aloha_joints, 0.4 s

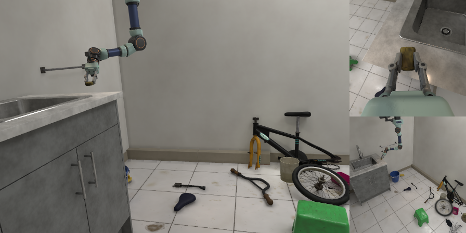R joints 23 -10 96 50 -62 107, 405 -1 978, 66 45 -60, 57 -82 0, 28. Torso joints 491. Base. Camera 1384 1108 1072, -83 -50 -22, -50 86 -7
[0.400, -0.176, 1.668, 0.874, -1.077, 1.867, 0.29, 0.491, 0.000, 0.000, 0.000]

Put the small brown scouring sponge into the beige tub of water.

[0.482, -0.340, 1.858, 0.778, -0.931, 2.072, 0.28, 0.491, 0.000, 0.000, 0.000]
